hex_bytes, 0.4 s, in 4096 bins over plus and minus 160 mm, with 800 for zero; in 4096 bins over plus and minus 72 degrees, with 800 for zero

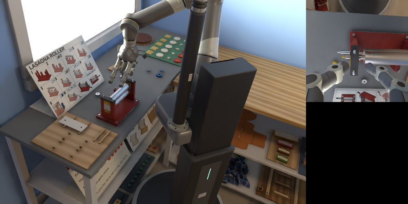R -67 831 1286, -1 100 -3, -45 -3 -89, 32, tips 0 -28 176, 30 122 159, 0 27 179, -30 124 157. Base. Camera 1870, 5 62 79, 100 -8 0

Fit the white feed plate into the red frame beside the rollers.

8017FC7E2800800800CAB800800800800800800800800800800800800800800800
